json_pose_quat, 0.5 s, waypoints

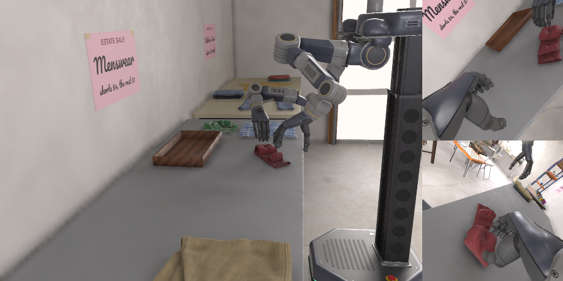R 472 -11 838, -4 13 -99, -24 96 14, 43, tips 15 18 124, 21 76 125, 4 76 125, -12 76 122, -27 78 109. L 363 395 932, 8 -3 -100, -93 36 -8, 76, tips 15 -1 124, 21 -93 126, 4 -92 125, -13 -92 122, -27 -91 109. Base. Camera 422 1674 1357, 17 -94 -30, -99 -16 -5
{"right": {"position": [0.472, -0.011, 0.838], "rotation": [0.011, 0.122, -0.990, -0.069], "gripper": 0.043, "thumb": [0.015, 0.018, 0.124], "index": [0.021, 0.076, 0.125], "middle": [0.004, 0.076, 0.125], "ring": [-0.012, 0.076, 0.122], "little": [-0.027, 0.078, 0.109]}, "left": {"position": [0.363, 0.395, 0.932], "rotation": [0.024, -0.567, 0.823, -0.035], "gripper": 0.076, "thumb": [0.015, -0.001, 0.124], "index": [0.021, -0.093, 0.126], "middle": [0.004, -0.092, 0.125], "ring": [-0.013, -0.092, 0.122], "little": [-0.027, -0.091, 0.109]}, "base": [0.000, 0.000, 0.000]}

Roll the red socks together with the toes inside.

{"right": {"position": [0.472, -0.015, 0.833], "rotation": [0.009, 0.112, -0.991, -0.072], "ring": [-0.012, 0.077, 0.122], "little": [-0.027, 0.079, 0.109]}, "left": {"position": [0.363, 0.396, 0.932], "middle": [0.004, -0.093, 0.125], "ring": [-0.013, -0.093, 0.122], "little": [-0.028, -0.094, 0.107]}}
